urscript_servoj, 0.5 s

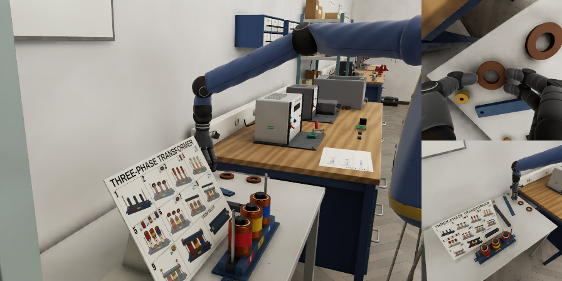R joints 94 27 -124 65 -61 16 -25, 954 -309 16, 0 0 -100, -92 40 0, 48, tips 0 -37 161, 15 33 160, -15 33 160. Torso joints 794. Base. Camera 64 910 551, 55 -79 -26, -82 -57 1
servoj([1.6381, 0.4648, -2.1726, 1.1263, -1.0649, 0.2819, -0.4369])
rq_move(175)
set_thumb([0.000, -0.037, 0.161])
set_index([0.015, 0.033, 0.160])
set_middle([-0.015, 0.033, 0.160])
set_torso([0.794])
set_base([0.000, 0.000, 0.0000])

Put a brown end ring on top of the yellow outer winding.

servoj([1.7554, 0.5148, -2.1516, 1.3847, -1.1150, 0.2402, -0.3517])
rq_move(200)
set_thumb([0.000, -0.032, 0.158])
set_index([0.015, 0.029, 0.159])
set_middle([-0.015, 0.029, 0.159])
set_torso([0.790])
set_base([0.000, 0.000, -0.0003])
